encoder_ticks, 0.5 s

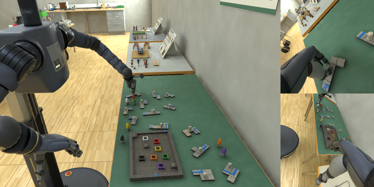R joints -40 45 62 120 100 -100 -61, 250 -452 272, 1 0 -100, 50 86 0, 96, tips 15 -12 123, 21 106 124, 4 106 125, -13 107 122, -28 104 102. L joints 39 66 -79 93 31 -76 127, 426 501 31, 0 0 -100, -16 -99 0, 1, tips 15 -35 124, 16 -58 126, 6 -44 71, -9 -40 63, -21 -39 57. Torso joints 777. Base. Camera 522 -896 732, -3 89 -46, 100 2 -3
1595,2559,2756,3411,3191,912,1353,96,15,-12,123,21,106,124,4,106,125,-13,107,122,-28,104,102,2495,2803,1154,3106,2399,1188,3497,1,15,-35,124,16,-58,126,6,-44,71,-9,-40,63,-21,-39,57,777,0,0,2048

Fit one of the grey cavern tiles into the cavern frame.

1595,2559,2756,3410,3191,912,1352,96,15,-12,123,21,106,124,4,106,125,-13,107,122,-28,104,102,2532,2826,1171,3227,2391,1123,3439,1,17,-53,118,19,-41,118,6,-44,67,-10,-40,59,-21,-39,53,777,0,0,2048
